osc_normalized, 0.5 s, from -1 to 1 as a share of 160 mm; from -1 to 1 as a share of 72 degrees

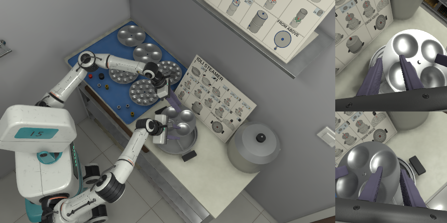R 631 17 1053, 63 7 -77, -31 -89 -33, 39. L 678 156 1052, 46 -43 -78, -29 -90 32, 38. Base. Camera 350 -517 2394, 18 43 -88, 96 -26 6

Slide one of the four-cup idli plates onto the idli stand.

[-0.004, -0.002, -0.204, 0.000, 0.000, 0.000, 0.41, -0.002, -0.003, -0.205, 0.000, 0.000, 0.000, 0.41, 0.000, 0.000, 0.000]
